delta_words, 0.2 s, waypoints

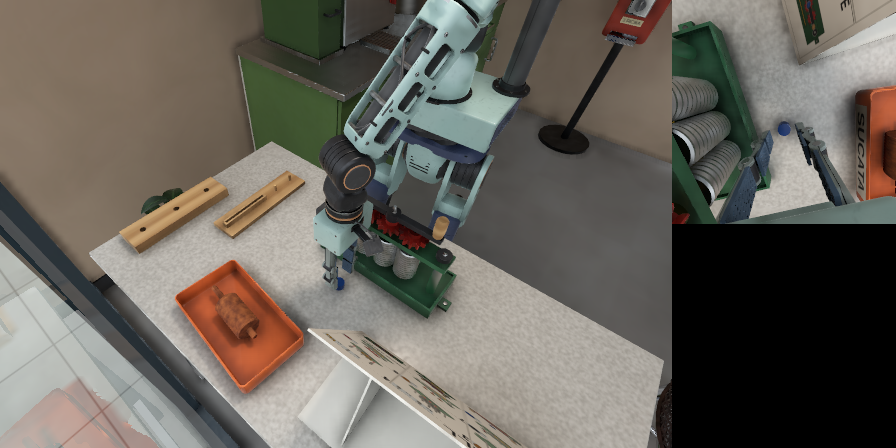R 24 616 419, 0 100 0, -63 0 -77, 42. Base. Camera 671, 2 75 67, 100 -2 0

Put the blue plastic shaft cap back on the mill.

R down 3 away 1 tipaway 0
